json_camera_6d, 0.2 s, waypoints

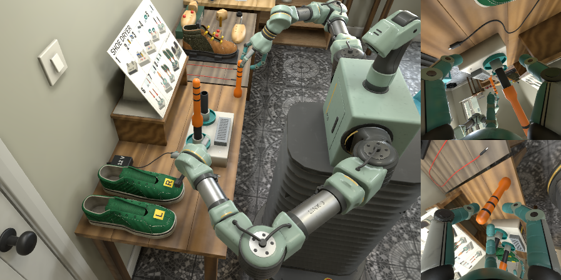R 154 -331 1366, -48 56 68, 34 83 -45, 47, tips 0 -32 146, 27 16 147, -27 15 147. L -49 50 1063, -2 -4 100, -100 -6 -2, 111, tips 0 64 147, 55 -32 147, -55 -32 147. Base. Camera 951, 1 -68 -73
{"right": {"position": [0.154, -0.331, 1.366], "rotation": [0.810, -0.018, 0.586, 0.342, 0.826, -0.448], "gripper": 0.047, "thumb": [0.000, -0.032, 0.146], "index": [0.027, 0.016, 0.147], "middle": [-0.027, 0.015, 0.147]}, "left": {"position": [-0.049, 0.050, 1.063], "rotation": [-0.056, 0.998, 0.036, -0.998, -0.055, -0.020], "gripper": 0.111, "thumb": [0.000, 0.064, 0.147], "index": [0.055, -0.032, 0.147], "middle": [-0.055, -0.032, 0.147]}, "base": [0.000, 0.000, 0.000]}

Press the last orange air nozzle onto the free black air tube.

{"right": {"position": [0.144, -0.310, 1.388], "rotation": [0.811, -0.017, 0.585, 0.341, 0.826, -0.449], "gripper": 0.047, "thumb": [0.000, -0.031, 0.146], "index": [0.027, 0.016, 0.147], "middle": [-0.027, 0.015, 0.147]}, "left": {"position": [-0.049, 0.050, 1.063], "rotation": [-0.055, 0.998, 0.027, -0.998, -0.055, -0.024], "gripper": 0.111, "thumb": [0.000, 0.064, 0.147], "index": [0.055, -0.032, 0.147], "middle": [-0.055, -0.032, 0.147]}, "base": [0.000, 0.000, 0.001]}
